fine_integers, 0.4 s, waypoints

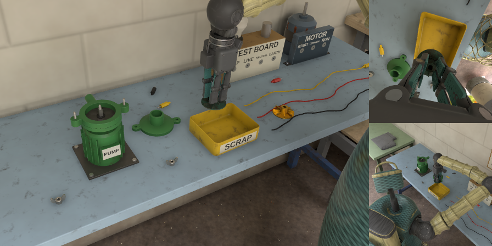R 578 -40 933, 1 1 -100, -93 37 0, 20. Camera 108 717 1519, 47 -63 -62, -78 -63 5
57848,-3961,93328,-17643,25879,15,2021

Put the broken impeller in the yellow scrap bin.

55630,-7468,88736,-17682,25936,3,1030
